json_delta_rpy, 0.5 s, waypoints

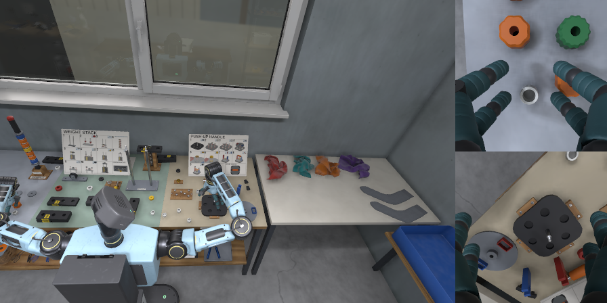R 378 -381 208, -1 0 -100, 65 76 -1, 112, tips 19 -66 131, 19 66 131, -19 66 131, -19 -66 131. L 417 720 48, 0 38 -93, 100 1 0, 42, tips 19 29 131, 19 -29 131, -19 -29 131, -19 30 131. Base. Camera -449 -315 1236, 76 -11 -64, -6 -99 10

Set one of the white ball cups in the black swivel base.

{"right": {"position": {"x": 0.0, "y": 0.2, "z": 0.0}, "thumb": {"thumb_x": 0.0, "thumb_y": 0.1, "thumb_z": 0.0}, "index": {"index_x": 0.0, "index_y": -0.1, "index_z": 0.0}, "middle": {"middle_x": 0.0, "middle_y": -0.1, "middle_z": 0.0}, "ring": {"ring_x": 0.0, "ring_y": 0.1, "ring_z": 0.1}}, "left": {"position": {"x": -2.7, "y": -2.4, "z": -22.3}, "rotation": {"roll": -0.1, "pitch": 0.0, "yaw": 0.0}, "grip": 0.25, "thumb": {"thumb_x": 0.0, "thumb_y": -6.2, "thumb_z": -0.5}, "index": {"index_x": 0.0, "index_y": 7.2, "index_z": -0.5}, "middle": {"middle_x": 0.0, "middle_y": 7.2, "middle_z": -0.5}, "ring": {"ring_x": 0.0, "ring_y": -7.1, "ring_z": -0.5}}, "base": {"forward": 0.0, "left": 0.3, "turn_left": 0.0}}
